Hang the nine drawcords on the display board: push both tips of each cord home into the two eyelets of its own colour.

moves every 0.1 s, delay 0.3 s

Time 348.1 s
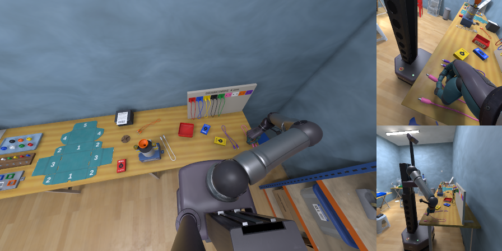C559 R614712340510594469401506487000t518539606i519551607m506546561r490544554l478543550e611601302

R507427498498526479500m500499501
R507427498497526484500t502520486i504482486m500500501
R507427497498526488500t503522484i505480484
R508426497498526491500t504525481i506478481
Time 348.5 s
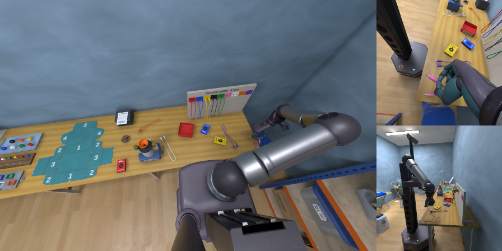C559 R617689339524590464406531514000t518539606i519551608m507545562r489544555l477542550e605575295

R507426497497526492500t503522485i505480485
R507426497497526493500t502518488i504484488m500501499r500500499e473464485
R507426498496526493500t501515490i503486490m500500499e474469487
R507426498496526493500t502517489i504484489r501500500l501500500
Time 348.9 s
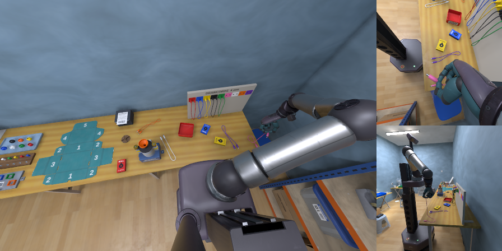C559 R620666338525586455419544538000t518539606i519551607m507545562r489544555l477542550e596559290

R506426498495526494500m500500501r500500501
R502427497494526494500m500500501
R495428498494526495500
R485430499493525495500t501516490i503486490
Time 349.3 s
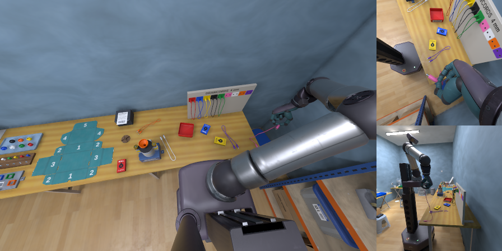C559 R622642338517582446436551557000t518539607i519551608m507545561r490543555l478542550e587549286

R470437501494525495500
R457447502494525496500
R444461504494526497500
R436473504495526498500
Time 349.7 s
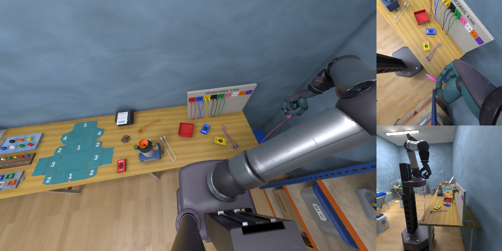C559 R620620337505578437457559569000t518539607i519551608m507545562r490543556l478542550e578542285

R432484505495525498500
R430492504495525498500
R429497505495525499500
R428499505495526499500t502519487i504483487
